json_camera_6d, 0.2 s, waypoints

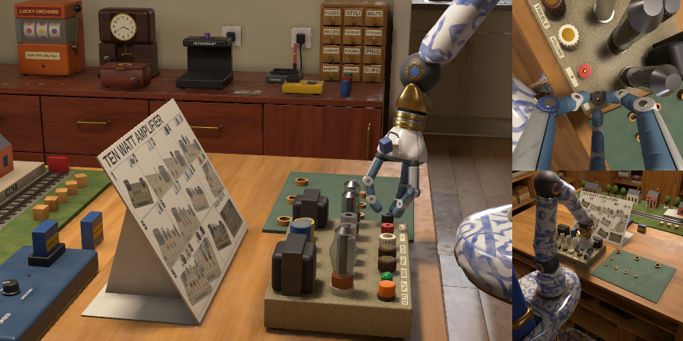R 247 68 1479, -20 97 11, -47 -20 86, 27, tips 0 -22 146, 19 11 146, -19 11 146. Base. Camera 594, 0 -96 -30
{"arm": {"position": [0.247, 0.068, 1.479], "rotation": [-0.860, -0.116, -0.498, -0.472, -0.196, 0.860], "gripper": 0.027, "thumb": [0.000, -0.022, 0.146], "index": [0.019, 0.011, 0.146], "middle": [-0.019, 0.011, 0.146]}, "base": [0.000, 0.000, 0.000]}

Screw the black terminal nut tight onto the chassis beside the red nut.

{"arm": {"position": [0.247, 0.068, 1.479], "rotation": [-0.171, 0.078, -0.982, -0.965, -0.213, 0.151], "gripper": 0.027, "thumb": [0.000, -0.022, 0.147], "index": [0.018, 0.010, 0.146], "middle": [-0.019, 0.011, 0.146]}, "base": [0.000, 0.000, 0.001]}
